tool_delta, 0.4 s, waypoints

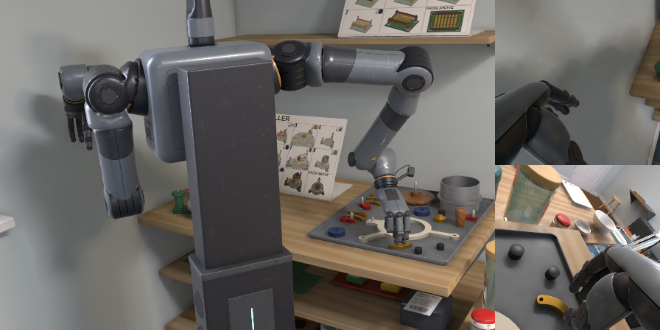R 378 684 1509, -1 100 -1, 9 -1 -100, 22, tips 17 28 124, 25 66 125, 6 66 125, -13 40 67. L -488 384 1628, 0 100 0, 35 0 -94, 96, tips 17 13 122, 29 -106 123, 6 -107 125, -18 -107 121. Base. Camera 1530, -2 29 96, 100 7 0

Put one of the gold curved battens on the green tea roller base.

R511495518500501497500t500500500i500500500m500499500r500500500 L500500500 B500500500
